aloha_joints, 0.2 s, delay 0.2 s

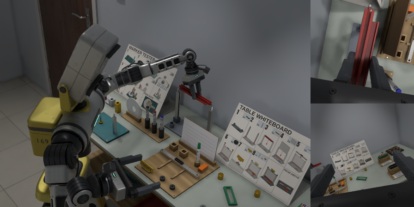R joints 12 39 52 139 -84 82 2, 345 -298 480, 81 58 -7, 57 -82 -10, 110. L joints 47 65 -19 64 -104 97 -53, 474 539 236, 26 -22 -94, -64 -77 0, 28. Torso joints 443. Base. Camera 468 -1180 1310, -10 83 -55, 99 13 2
[0.822, 1.131, -0.337, 1.118, -1.807, 1.688, -0.920, 0.25, 0.214, 0.677, 0.913, 2.429, -1.458, 1.439, 0.039, 1.00, 0.443, 0.000, 0.000, 0.000]

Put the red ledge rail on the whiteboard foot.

[0.742, 1.135, -0.325, 1.119, -1.783, 1.619, -0.940, 0.00, 0.214, 0.676, 0.913, 2.429, -1.458, 1.439, 0.038, 1.00, 0.443, 0.000, 0.000, 0.000]
